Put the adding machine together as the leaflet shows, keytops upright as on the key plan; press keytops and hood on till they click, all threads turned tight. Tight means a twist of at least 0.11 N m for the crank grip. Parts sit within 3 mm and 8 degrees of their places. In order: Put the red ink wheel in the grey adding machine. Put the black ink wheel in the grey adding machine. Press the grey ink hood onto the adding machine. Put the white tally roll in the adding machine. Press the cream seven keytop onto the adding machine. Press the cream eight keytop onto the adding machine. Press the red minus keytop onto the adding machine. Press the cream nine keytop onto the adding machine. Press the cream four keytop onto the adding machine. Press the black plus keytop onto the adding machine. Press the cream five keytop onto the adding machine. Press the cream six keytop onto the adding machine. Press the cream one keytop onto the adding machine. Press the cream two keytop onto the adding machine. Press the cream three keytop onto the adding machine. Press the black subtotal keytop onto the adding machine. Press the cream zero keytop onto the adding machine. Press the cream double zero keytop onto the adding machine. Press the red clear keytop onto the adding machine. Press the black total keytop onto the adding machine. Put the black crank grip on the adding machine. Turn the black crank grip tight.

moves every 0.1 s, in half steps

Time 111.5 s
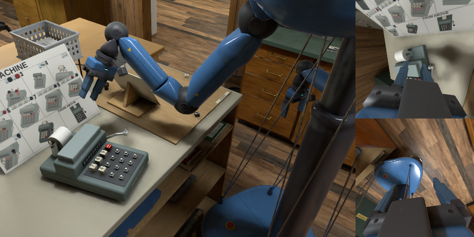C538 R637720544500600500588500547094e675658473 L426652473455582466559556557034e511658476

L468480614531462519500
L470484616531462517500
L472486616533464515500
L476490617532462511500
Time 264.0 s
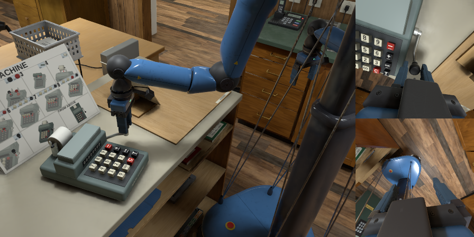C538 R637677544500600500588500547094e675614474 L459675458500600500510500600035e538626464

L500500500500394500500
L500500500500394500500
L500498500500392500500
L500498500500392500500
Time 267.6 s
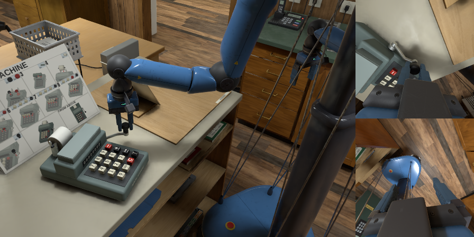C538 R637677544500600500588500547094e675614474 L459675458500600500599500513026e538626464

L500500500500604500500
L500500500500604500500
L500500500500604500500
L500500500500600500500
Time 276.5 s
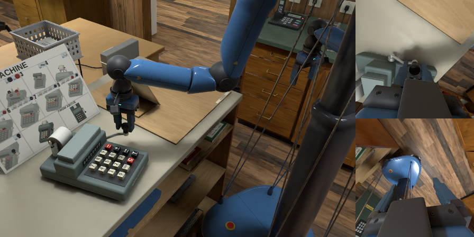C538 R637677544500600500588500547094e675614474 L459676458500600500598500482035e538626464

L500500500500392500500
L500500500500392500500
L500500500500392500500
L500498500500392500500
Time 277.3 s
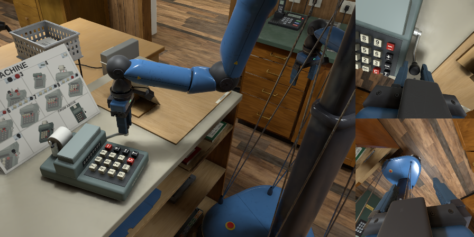C538 R637677544500600500588500547094e675614474 L459676458500600500510500600035e538626464

L500500500500392500500
L500500500500394500500
L500498500500394500500
L500498500500392500500
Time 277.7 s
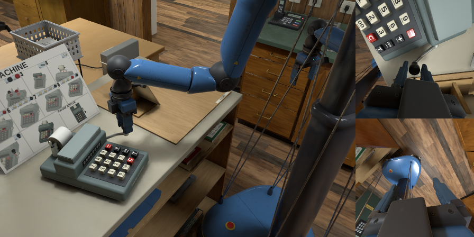C538 R637677544500600500588500547094e675614474 L459676458500600500442500581035e538626464

L500500500500392500500
L500500500500392500500
L500500500500392500500
L500500500500392500500
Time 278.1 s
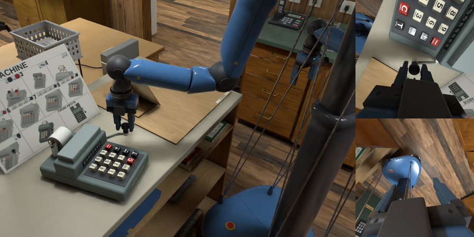C538 R637677544500600500588500547094e675614474 L459676458500600500400500502035e538625464

L500500500500392500500
L500498500500400502465
L500498500500438502500
L502500500500478500500
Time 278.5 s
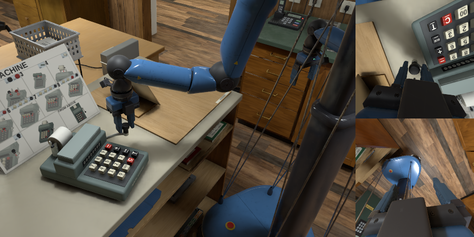C538 R637677544500600500588500547094e675614474 L459676458500600500420500441035e538626464

hold
L500500500
hold
hold
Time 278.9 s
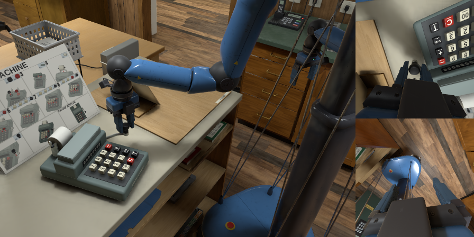C538 R637677544500600500588500547094e675614473 L459676458500600500422500437027e538626464

hold
L500500500500508500500
L500500500500544500500
L500500500500582500500
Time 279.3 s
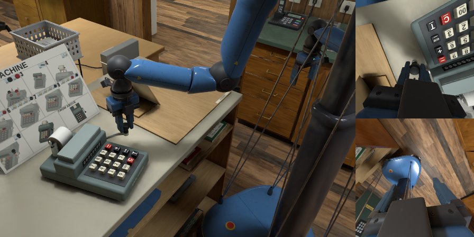C538 R637677544500600500588500547094e675614473 L459676458500600500414500449026e538626464

L500500500500598500500
L500500500500602500500
L500500500500602500500
L500500500500602500500
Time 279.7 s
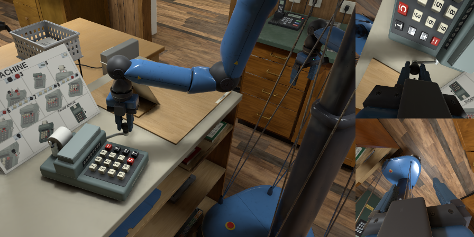C538 R637677544500600500588500547094e675614474 L459676458500600500403500524026e538626464

L500500500500602500500
L500500500500602500500
L500500500500602500500
L500500500500602500500
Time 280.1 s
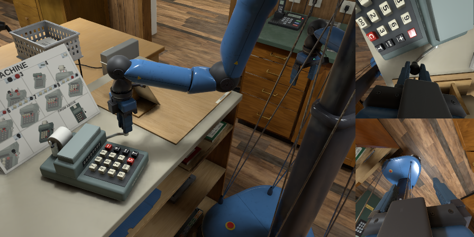C538 R637677544500600500588500547094e675614474 L459676458500600500448500585026e538626464

L500500500500602500500
L500500500500602500500
L500500500500602500500
L500500500500602500500
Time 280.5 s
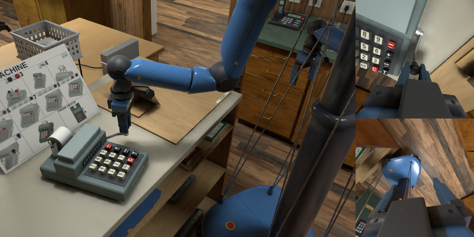C538 R637677544500600500588500547094e675614474 L459676458500600500523500597026e538626464

L500500500500602500500
L500500500500602500500
L500500500500602500500
L500500500500602500500
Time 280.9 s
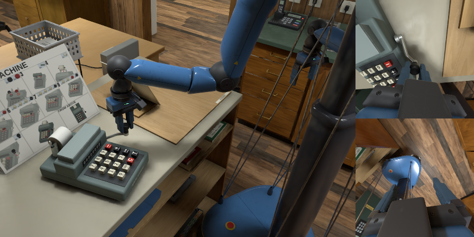C538 R637677544500600500588500547094e675614474 L459676458500600500579500561026e538626464

L500500500500602500500
L500500500500602500500
L500500500500602500500
L500500500500604500500
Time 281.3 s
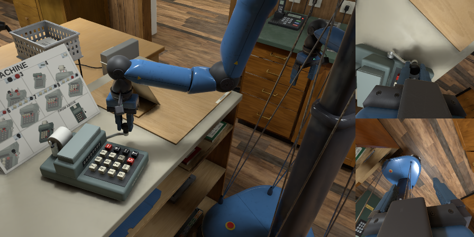C538 R637677544500600500588500547094e675614474 L459676458500600500597500477026e538626464

L500500500500602500500
L500500500500598500500
L500500500500580500500
L500500500500560500500
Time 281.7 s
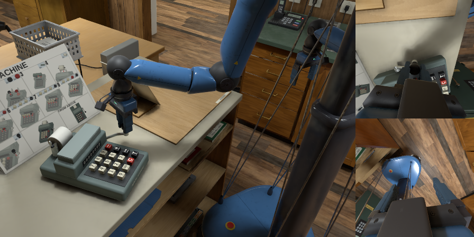C538 R637677544500600500588500547094e675614474 L459676458500600500560500420026e538626464

L500500500500542500500
L500500500500526500500
L500500500500514500500
hold
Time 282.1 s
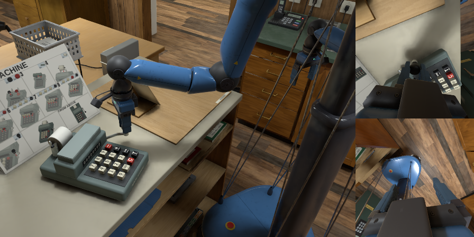C538 R637677544500600500588500547094e675614474 L459676458500600500543500410026e538626464

hold
L500500500500504500510
L500500500500504500509
hold
hold
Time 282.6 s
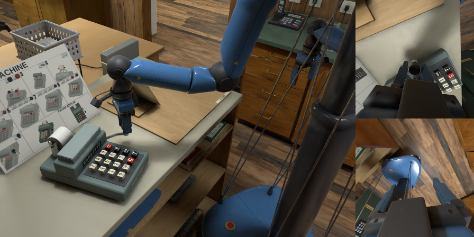C538 R637677544500600500588500547094e675614473 L459676458500600500542500409035e538626464

hold
hold
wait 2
L500486500
L500470500
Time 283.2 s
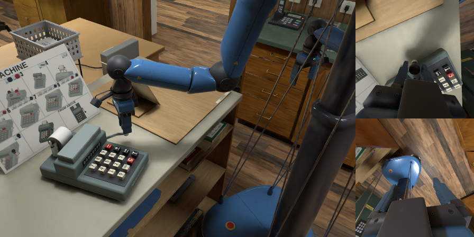C538 R637677544500600500588500547094e675614473 L459675458500600500541500409035e538626464

L504454499500500502500
L508444501501500504535
L514440502500500514500
L516436501498500525500
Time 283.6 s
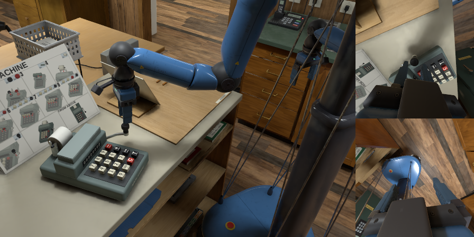C538 R637677544500600500588500547094e675614474 L460663458494600500541502409035e541626464

L518434501498500529500
L516438499500500526500
L512452500499500520500
L506468501498500512500
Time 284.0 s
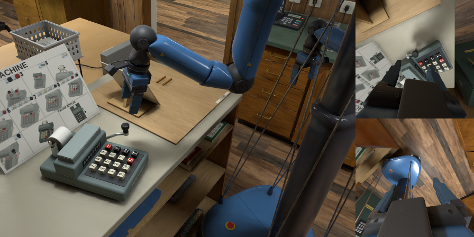C538 R637677544500600500588500547094e675614474 L464650459475597499540509409070e550627465

L502484500499500506500
hold
hold
hold
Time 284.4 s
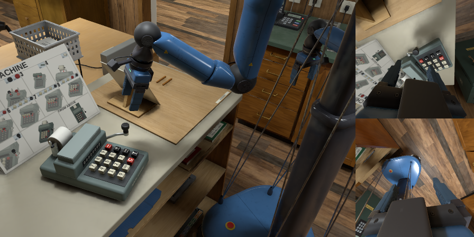C538 R637677544500600500588500547094e675614474 L464648459472596498540510409070e552627465

hold
hold
hold
hold
